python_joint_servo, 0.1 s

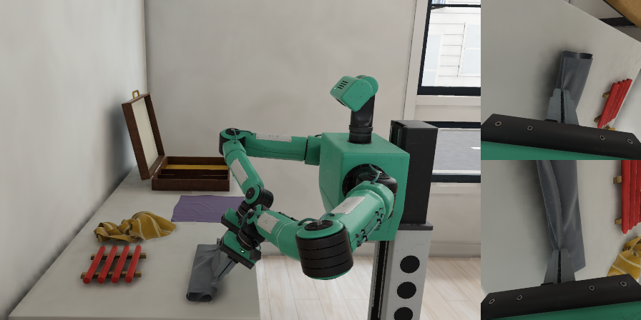R joints 95 7 -106 115 -126 86 24, 502 67 50, 58 1 -82, 82 -1 58, 2. L joints 94 61 -110 138 42 -73 -2, 501 246 49, 58 0 -81, 81 1 58, 2. Torso joints 577. Base. Camera 465 1367 686, -2 -97 -25, -100 1 2
right.servo_j([1.657, 0.123, -1.855, 2.015, -2.202, 1.506, 0.423])
right.gripper.move(0.002)
left.servo_j([1.641, 1.067, -1.927, 2.407, 0.726, -1.270, -0.034])
left.gripper.move(0.002)
torso.move(0.577)
base.move(0.000, 0.000, 0.000)

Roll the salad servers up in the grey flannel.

right.servo_j([1.647, 0.107, -1.870, 2.037, -2.225, 1.530, 0.458])
right.gripper.move(0.000)
left.servo_j([1.616, 1.076, -1.937, 2.435, 0.678, -1.280, -0.007])
left.gripper.move(0.006)
